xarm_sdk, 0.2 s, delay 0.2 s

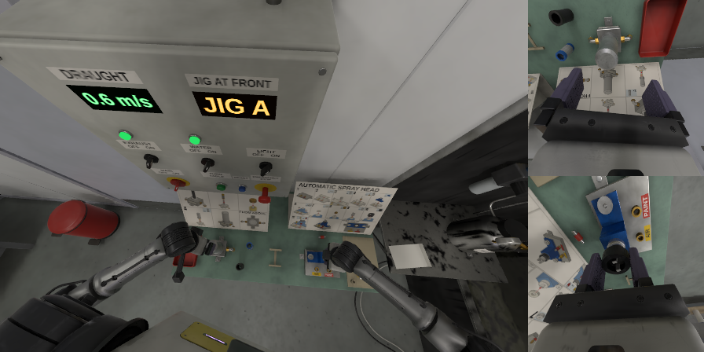R 320 -237 126, 0 0 -100, -99 -12 0, 40. L 196 264 245, 0 0 -100, 0 100 0, 94. Base. Camera 219 20 938, 41 14 -90, 32 -95 0
right.set_servo_cartesian([320.1, -236.9, 125.5, 179.8, 0.1, -83.3])
right.set_gripper_position(360)
left.set_servo_cartesian([195.7, 264.3, 245.4, -179.9, 0.0, -179.9])
left.set_gripper_position(850)
base.move(0.0, 0.0, 0.0)

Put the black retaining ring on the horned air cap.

right.set_servo_cartesian([320.5, -236.9, 115.0, 179.8, 0.1, -83.3])
right.set_gripper_position(266)
